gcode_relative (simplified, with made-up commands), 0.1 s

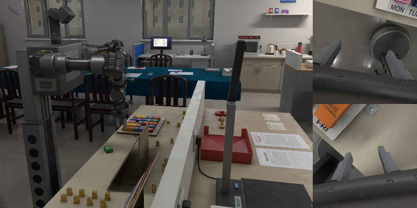R 427 -54 80, 6 9 -99, 81 -59 0, 54. L 341 370 144, 1 0 -100, -12 -99 0, 95. Base. Camera 782 -1626 678, -9 96 -28, 100 9 0

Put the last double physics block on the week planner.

T1 G91 G1 X-4.5 Y-23.4 Z-0.3 A0.8 B-0.4 C8.7 S54.3
